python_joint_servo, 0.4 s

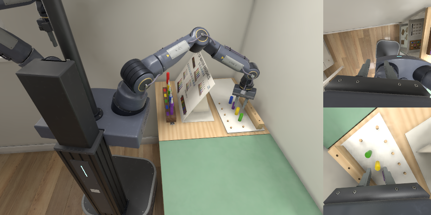R joints 41 64 -64 59 55 63 105, 281 -719 84, 0 0 -100, 28 96 0, 35. L joints -17 -21 1 121 -18 87 20, 236 234 423, 0 0 -100, 0 -100 0, 40. Torso joints 589. Base. Camera -591 -410 806, 73 12 -67, 15 -99 -2
right.servo_j([0.718, 1.122, -1.108, 1.026, 0.956, 1.100, 1.828])
right.gripper.move(0.035)
left.servo_j([-0.290, -0.371, 0.021, 2.115, -0.321, 1.513, 0.348])
left.gripper.move(0.040)
torso.move(0.589)
base.move(0.000, 0.000, 0.000)

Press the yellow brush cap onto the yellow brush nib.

right.servo_j([0.746, 1.177, -1.076, 1.002, 0.974, 1.056, 1.831])
